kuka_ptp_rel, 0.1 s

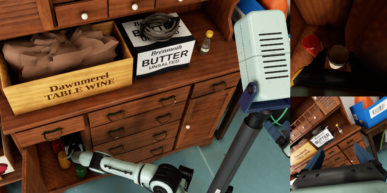R joints -6 -55 -2 134 58 44 117, 207 -131 856, 71 69 -14, 61 -70 -37, 94. L joints 86 87 34 39 78 23 46, 143 778 133, 59 49 -64, 64 -77 -1, 68. Torso joints 11. Camera -551 139 1763, 58 19 -79, 39 -92 7

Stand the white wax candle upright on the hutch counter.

R: PTP_REL {A1 0.01, A2 0.01, A3 0.05, A4 0.00, A5 0.01, A6 -0.03, A7 0.01}
L: PTP_REL {A1 -0.02, A2 0.03, A3 0.06, A4 0.01, A5 0.03, A6 -0.05, A7 -0.11}
L: GRIP(31.5)
